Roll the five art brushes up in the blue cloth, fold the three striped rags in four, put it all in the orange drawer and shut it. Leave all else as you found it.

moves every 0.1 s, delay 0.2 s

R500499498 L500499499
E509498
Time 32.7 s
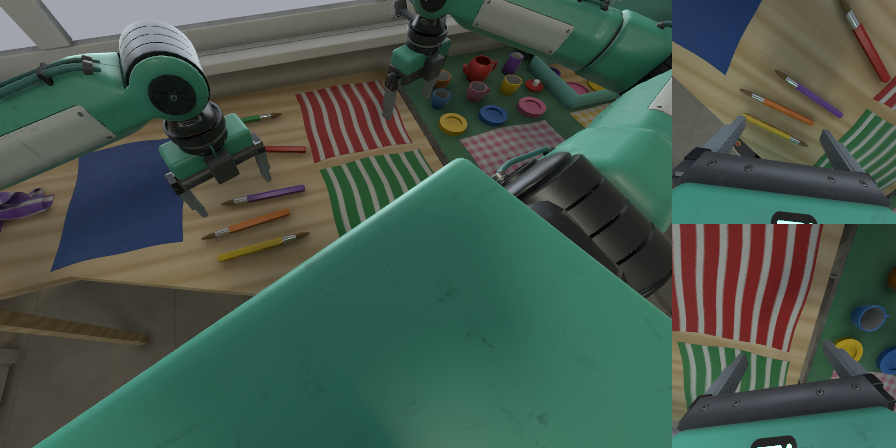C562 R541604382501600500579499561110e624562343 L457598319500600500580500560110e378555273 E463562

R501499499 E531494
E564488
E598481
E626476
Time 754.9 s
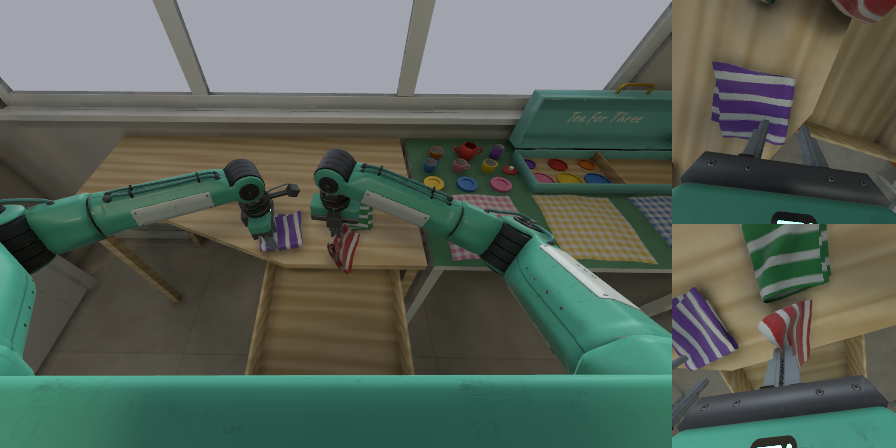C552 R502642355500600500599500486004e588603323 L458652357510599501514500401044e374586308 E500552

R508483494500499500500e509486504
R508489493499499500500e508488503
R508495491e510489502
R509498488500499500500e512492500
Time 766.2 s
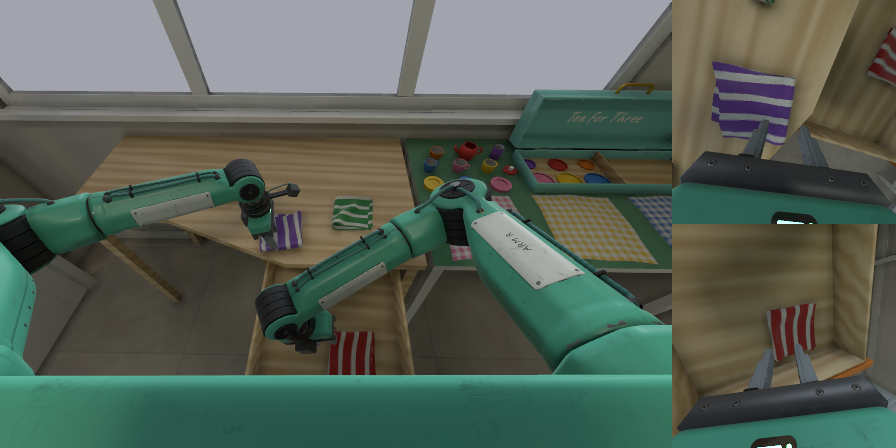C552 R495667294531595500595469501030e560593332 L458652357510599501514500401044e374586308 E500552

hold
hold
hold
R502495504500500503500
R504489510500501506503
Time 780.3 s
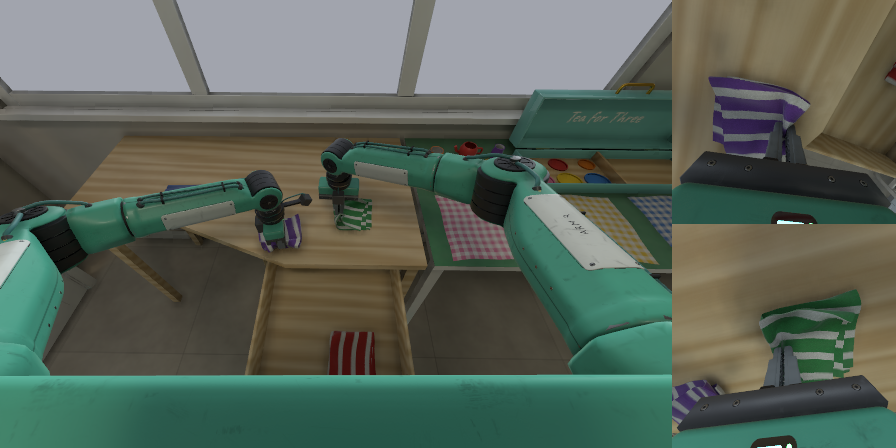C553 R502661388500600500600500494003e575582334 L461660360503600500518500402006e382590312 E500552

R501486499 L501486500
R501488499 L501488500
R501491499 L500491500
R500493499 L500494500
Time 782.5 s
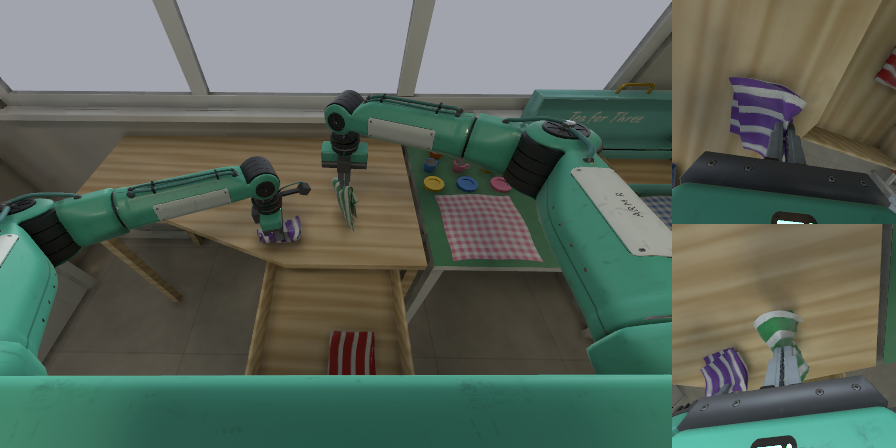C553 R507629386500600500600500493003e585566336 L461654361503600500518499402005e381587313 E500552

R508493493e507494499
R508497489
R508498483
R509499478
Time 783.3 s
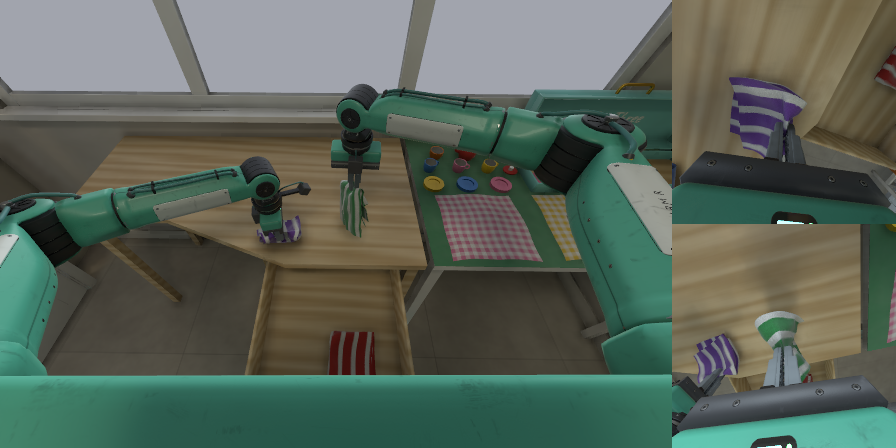C553 R513626375500600500600500494003e597564332 L461654361503600500518499402005e381587313 E500552

R511499461e520498492
R511499460499499500500
R511499460
R511499461
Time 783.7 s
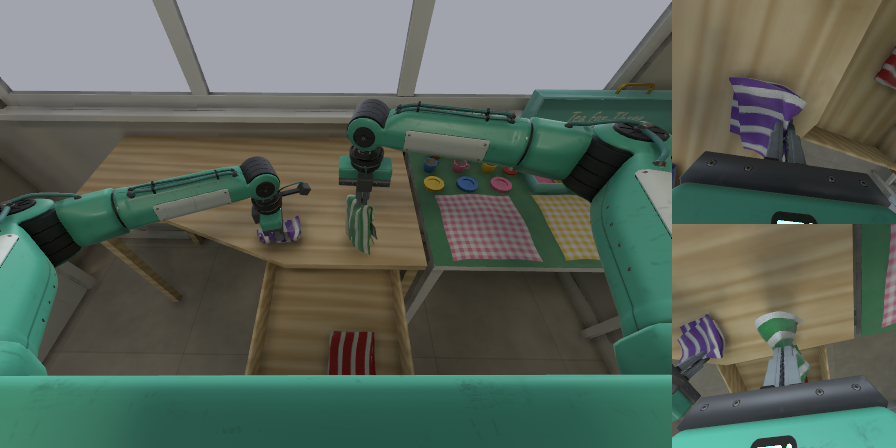C552 R517626360500600500600500494003e606563329 L461654361503600500518499402005e381587313 E500552

R510500462
R510500464500499500500
R510500468
R509499471499499500500e512500493
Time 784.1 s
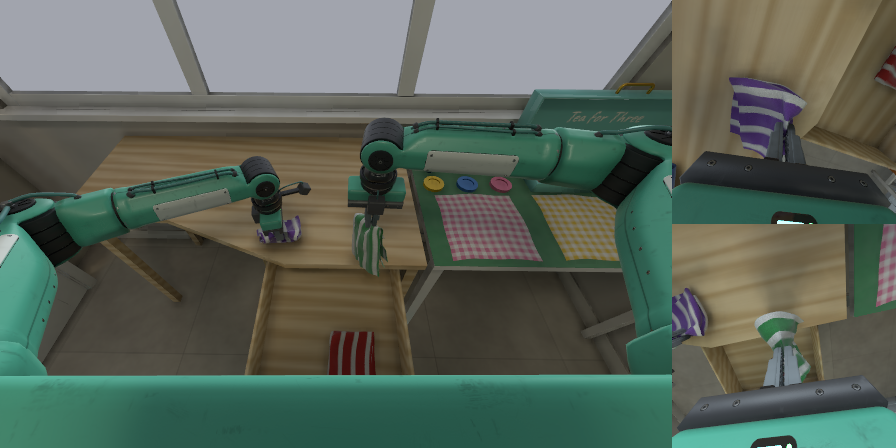C552 R522626344500600500600500495003e613564325 L461654361503600500518499402005e381587313 E500552

R508499476e510499494
R507500481e509499495
R507504485500499499500
R507508487
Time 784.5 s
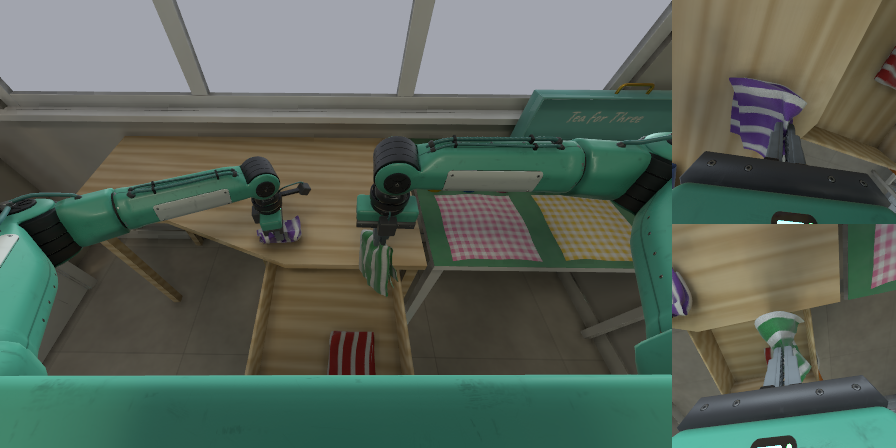C552 R525626334500600500600500496003e618564322 L461654361503600500518499402005e381588313 E500552

R507514489500499499500
R507521489500499498500
R507526490500499498500
R507529491500499498500
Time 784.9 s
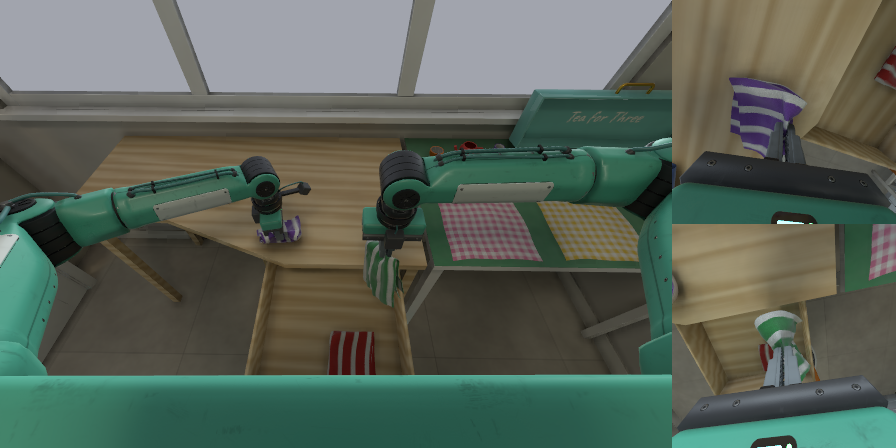C552 R528630329501600500600499498003e619567321 L461654361503600500518499402005e381587313 E500552

R507531492500499498500
R506531492500499497500
R505528493500499498500e497512499
R504524495500499498500
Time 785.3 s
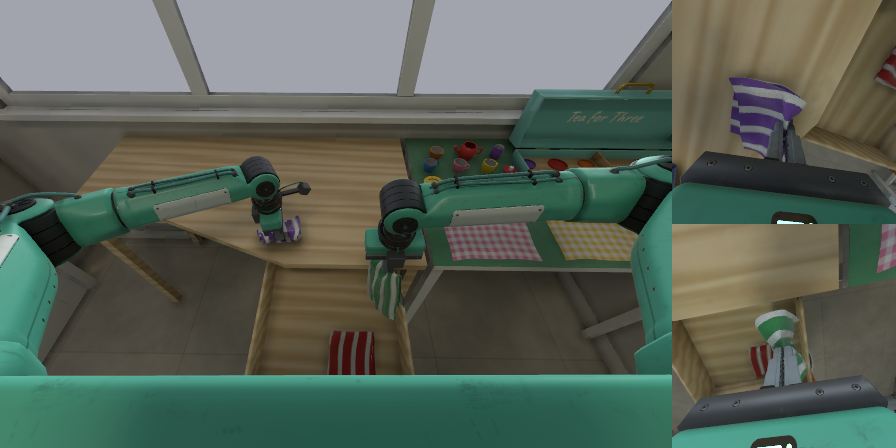C552 R531643325504600500600496499003e620574319 L461654361503600500518499402005e381587313 E500552

R503517497
R502512497
R501505498
hold
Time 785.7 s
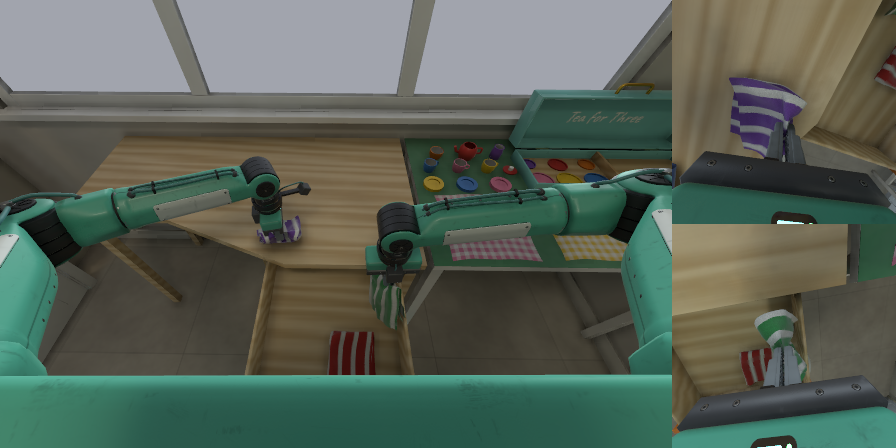C552 R532653323507600500600493500003e619577319 L461654361503600500518499402005e381587313 E500552

hold
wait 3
R499499499
hold
hold
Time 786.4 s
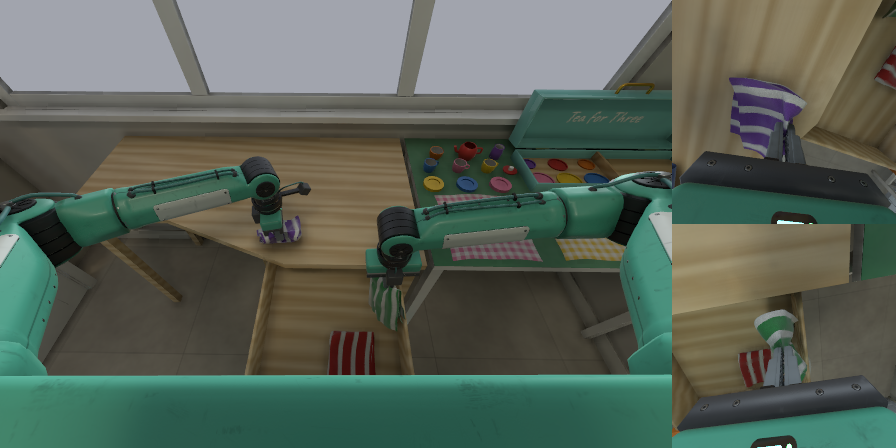C552 R532653323506600500600494500003e619578319 L461654361503600500518499402005e381587313 E500552

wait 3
R500499500501502499500
R499499500501505499500
R498500500501508500500
R497500500501510500500
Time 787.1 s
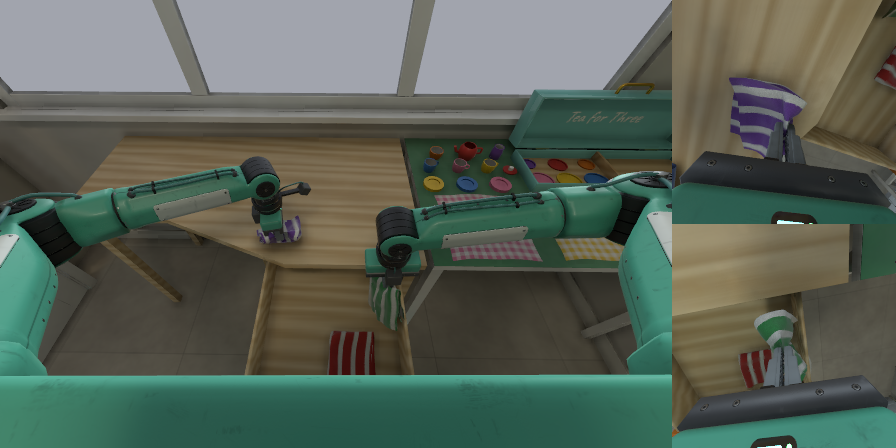C552 R532653324507600500600493497003e618578319 L461654361503600500518499402005e381587313 E500552

R497500501501511500500
R497500501501512499500
R497501502501513499500
R496500502501513500500
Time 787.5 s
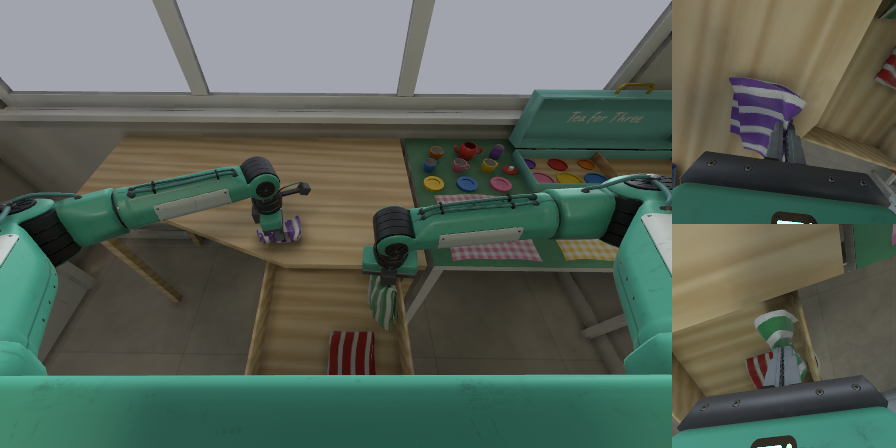C552 R531653324508600500598492481003e617580320 L461654361503600500518499402005e381587313 E500552

R497500501501511500500
R498500500501509500500e496500502
R498500500501507499500
R499500500501505500500
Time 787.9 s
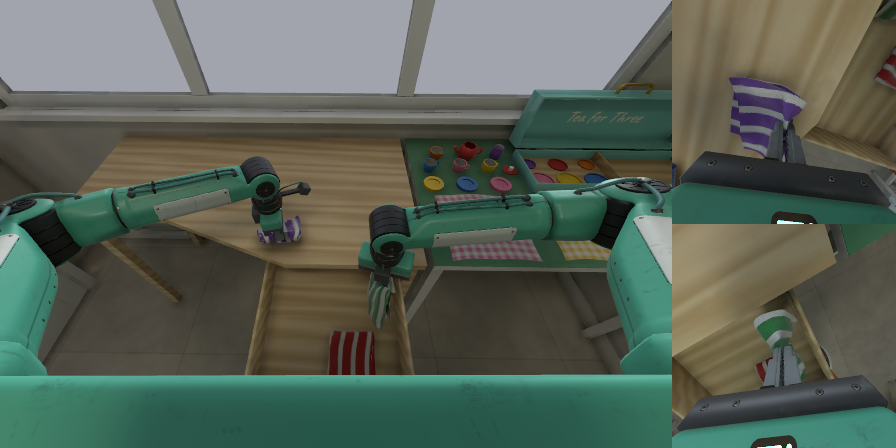C552 R529654325508600500593492464003e616581320 L461654361503600500518499402005e381587313 E500552

hold
hold
R500499499
hold
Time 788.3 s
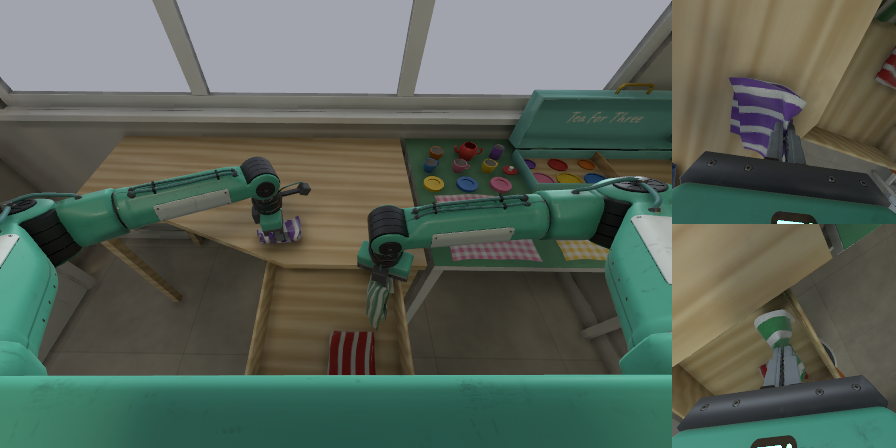C552 R529654325508600500592492461003e615581320 L461654361503600500518499402005e381587313 E500552

hold
hold
hold
hold
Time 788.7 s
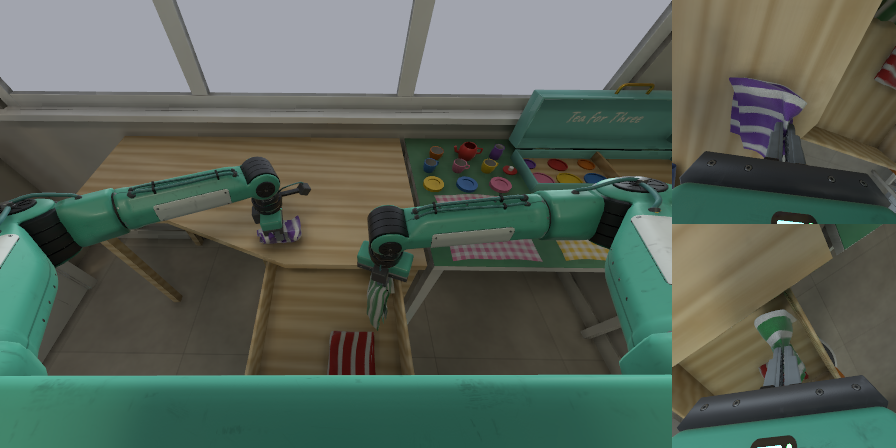C552 R529654325508600500592492462003e615581320 L461654361503600500518499402005e381587313 E500552

hold
hold
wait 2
R500499499503500499500
R500500499505500499500
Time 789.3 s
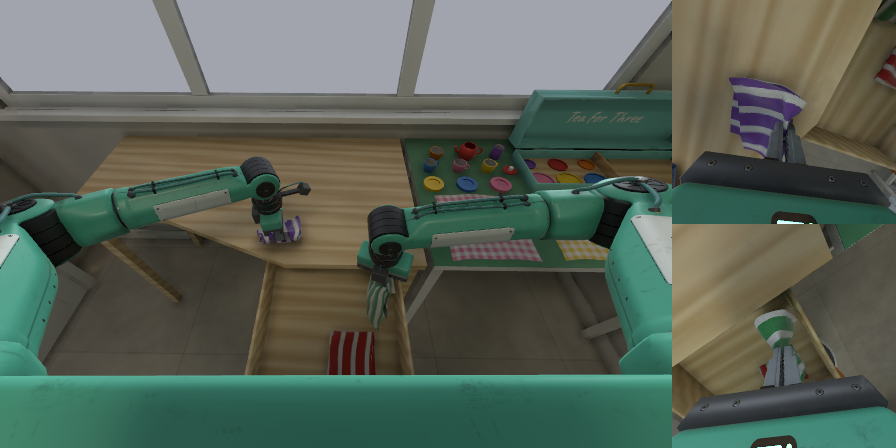C552 R529654325508600500592492462003e615581320 L461654361503600500518499402005e381587313 E500552

R500500499508499500500
R500501499510499500500
R500501499512499499500
R500501499512499499500
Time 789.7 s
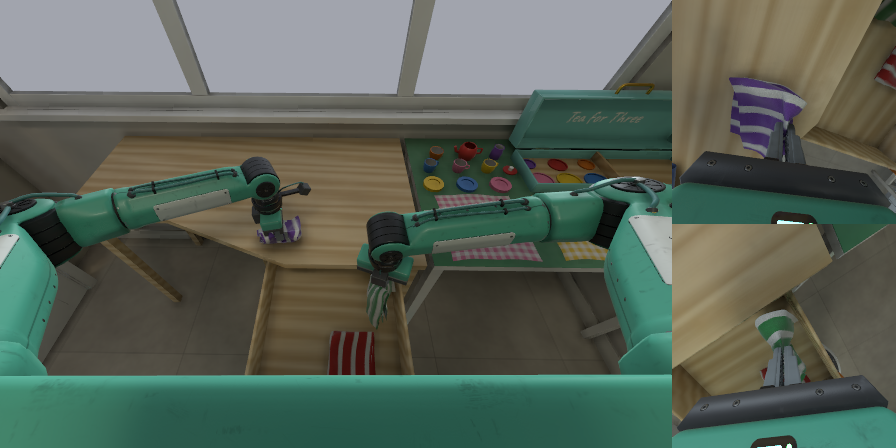C552 R529655325509599512592496462003e615582320 L461654361503600500518499402005e381587313 E500552

R500501499511499499500
R501501500510499499500
R500501499508499500500
R500500499506499500500
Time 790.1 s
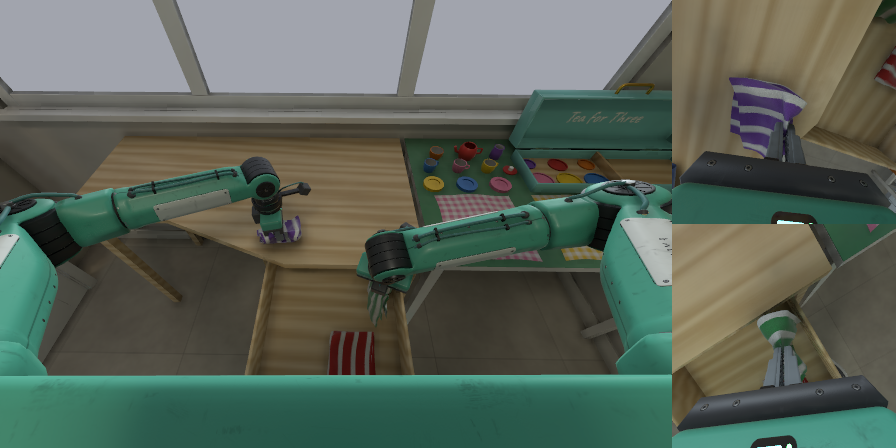C552 R529655325510596526593500463003e614584321 L461654361503600500518499402005e381587313 E500552

hold
hold
hold
hold
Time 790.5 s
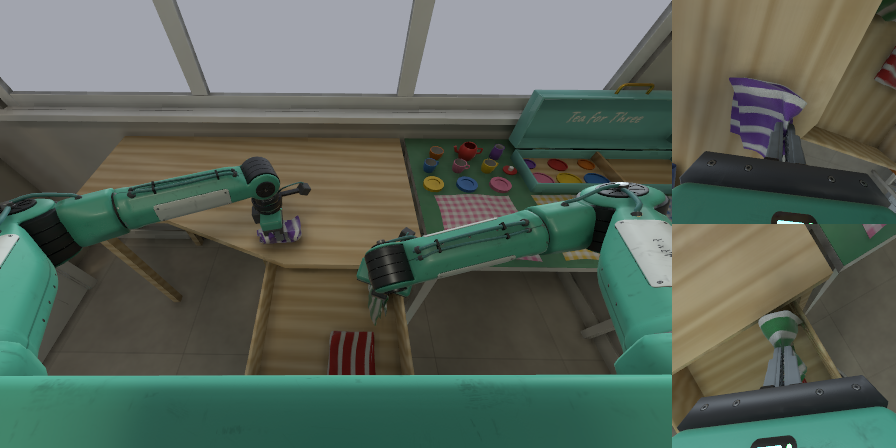C552 R529655325510595531593502463003e614584320 L461654361503600500518499402005e381587313 E500552

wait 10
R503500500
R505501501500500499500
R507501501500500498500
R508501502500500497500
